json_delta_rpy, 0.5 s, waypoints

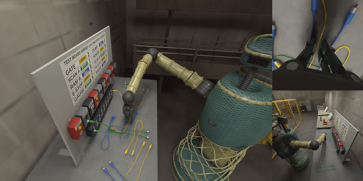R 686 -351 18, -1 0 -100, -81 58 1, 16. Base. Camera 969 321 831, -37 -72 -58, -90 44 2

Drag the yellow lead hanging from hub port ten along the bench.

{"arm": {"position": {"x": 0.0, "y": -0.5, "z": -2.3}, "rotation": {"roll": -0.3, "pitch": -0.4, "yaw": 0.0}, "grip": 0.00}, "base": {"forward": 0.1, "left": 0.0, "turn_left": 0.0}}
